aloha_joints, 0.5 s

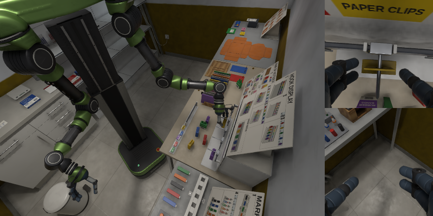R joints 46 -17 114 52 -85 50, 430 -399 195, 60 -22 -77, -34 -94 1, 64, tips 0 -41 145, 12 40 146, -12 40 146. L joints 38 18 71 44 -83 62, 577 493 137, 35 15 -92, 37 -93 -2, 64, tips 0 41 145, 12 -40 147, -12 -40 147. Torso joints 811. Base. Camera 829 -101 996, -55 32 -77, 61 78 -12
[0.658, 0.317, 1.239, 0.764, -1.455, 1.090, 0.51, 0.000, 0.041, 0.145, 0.012, -0.040, 0.147, -0.012, -0.040, 0.147, 0.801, -0.290, 1.985, 0.916, -1.485, 0.872, 0.51, 0.000, -0.041, 0.145, 0.012, 0.040, 0.146, -0.012, 0.040, 0.146, 0.811, 0.000, 0.000, 0.000]

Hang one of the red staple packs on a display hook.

[0.735, 0.069, 1.684, 0.744, -1.552, 1.266, 0.51, 0.000, 0.041, 0.145, 0.012, -0.040, 0.147, -0.012, -0.041, 0.147, 0.799, -0.290, 1.984, 0.916, -1.484, 0.874, 0.51, 0.000, -0.041, 0.145, 0.012, 0.040, 0.146, -0.012, 0.040, 0.146, 0.811, 0.000, 0.000, 0.000]
